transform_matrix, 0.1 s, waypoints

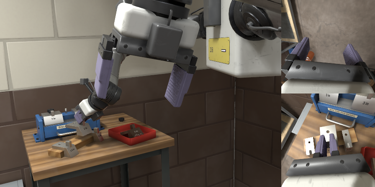R 551 -164 111, 67 -44 -61, -55 -84 0, 12. L 327 452 310, 28 -16 -95, -93 -30 -23, 94. Base. Camera 327 812 371, 0 -98 -18, -100 1 -5
right matrix: 0.507 -0.548 0.665 0.551 -0.331 -0.836 -0.437 -0.164 0.796 0.001 -0.606 0.111; gripper: 0.012
left matrix: 0.244 -0.928 0.283 0.327 -0.942 -0.296 -0.160 0.452 0.232 -0.227 -0.946 0.310; gripper: 0.094
base: 0.000 0.000 0.000

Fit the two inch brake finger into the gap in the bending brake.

right matrix: 0.412 -0.727 0.550 0.584 -0.437 -0.687 -0.581 -0.226 0.800 -0.001 -0.600 0.148; gripper: 0.000
left matrix: 0.244 -0.928 0.283 0.327 -0.941 -0.296 -0.161 0.451 0.233 -0.227 -0.945 0.311
